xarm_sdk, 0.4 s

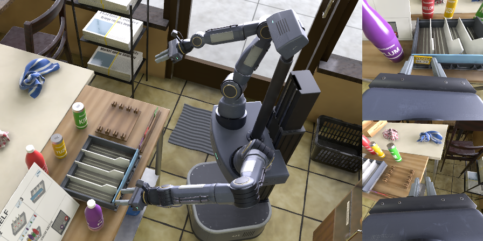R 416 -351 1078, 81 -12 -57, -15 -99 -1, 16. L 652 265 901, 78 -35 -52, -47 -88 -11, 47. Base. Camera 656 1017 2383, -17 -59 -79, -98 18 8
right.set_servo_cartesian([416.0, -351.4, 1078.3, -179.5, -55.0, -9.0])
right.set_gripper_position(126)
left.set_servo_cartesian([651.7, 265.4, 900.9, -167.5, -57.9, -38.6])
left.set_gripper_position(363)
base.move(0.0, 0.0, 0.0)

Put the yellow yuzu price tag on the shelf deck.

right.set_servo_cartesian([416.2, -351.2, 1078.4, -179.4, -55.0, -9.1])
left.set_servo_cartesian([652.8, 263.5, 892.6, -167.2, -57.7, -38.9])
left.set_gripper_position(327)
base.move(-0.1, -0.1, 0.0)
